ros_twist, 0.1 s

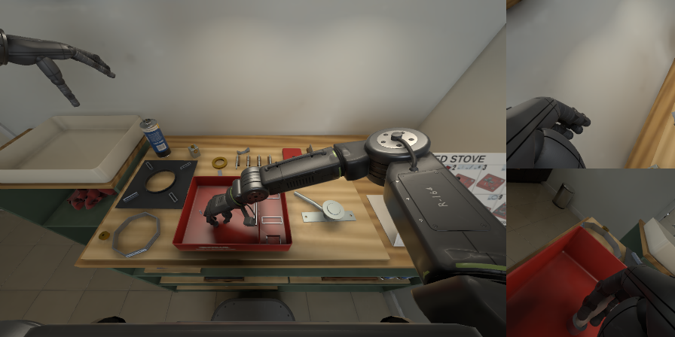R 363 101 64, -3 8 -100, 1 100 8, 18, tips 13 21 104, 20 49 103, 4 55 103, -8 34 55, -18 33 50. L 521 354 411, 26 -16 -95, -81 51 -30, 81, tips 13 10 103, 18 -89 104, 3 -90 105, -11 -90 102, -24 -88 86. Base. Head 0 48. Camera 130 -9 568, 67 0 -74, 0 -100 -1

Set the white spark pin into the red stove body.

right_twist: {linear: {x: 0.003, y: 0.016, z: -0.003}, angular: {x: 0.00, y: 0.00, z: 0.00}}
right_gripper: {position: 0.048}
right_thumb: {thumb_x: 0.000, thumb_y: 0.000, thumb_z: 0.000}
right_index: {index_x: -0.014, index_y: 0.009, index_z: -0.003}
right_middle: {middle_x: 0.011, middle_y: 0.011, middle_z: -0.003}
right_ring: {ring_x: 0.000, ring_y: 0.000, ring_z: 0.000}
right_little: {little_x: 0.000, little_y: 0.000, little_z: 0.000}
left_twist: {linear: {x: 0.005, y: 0.020, z: -0.008}, angular: {x: 0.00, y: 0.00, z: 0.00}}
left_gripper: {position: 0.081}
left_thumb: {thumb_x: 0.000, thumb_y: 0.000, thumb_z: 0.000}
left_index: {index_x: 0.000, index_y: 0.000, index_z: 0.000}
left_middle: {middle_x: 0.000, middle_y: 0.000, middle_z: 0.000}
left_ring: {ring_x: 0.000, ring_y: 0.000, ring_z: 0.000}
left_little: {little_x: 0.000, little_y: 0.000, little_z: 0.000}
cmd_vel: {linear: {x: -0.001, y: 0.002}, angular: {z: 0.02}}
head: {pan: 0.00, tilt: 0.00}
